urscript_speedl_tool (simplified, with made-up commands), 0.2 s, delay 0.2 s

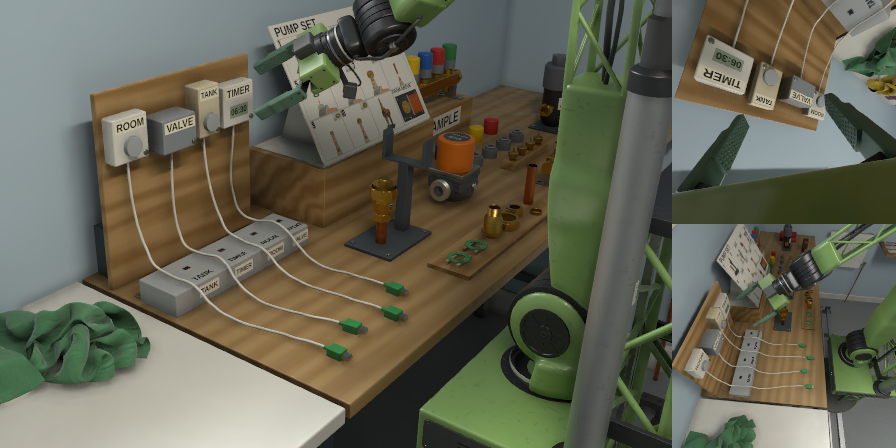R -114 408 1408, -83 53 18, 8 43 -90, 104. Base. Camera 756, 1 42 91, 100 -3 0

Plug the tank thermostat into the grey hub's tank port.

speedl(in_tool([0.000, 0.000, 0.000, 0.00, 0.00, 0.00]), a=5)
rq_move(0)
set_base([0.000, -0.035, 0.10])
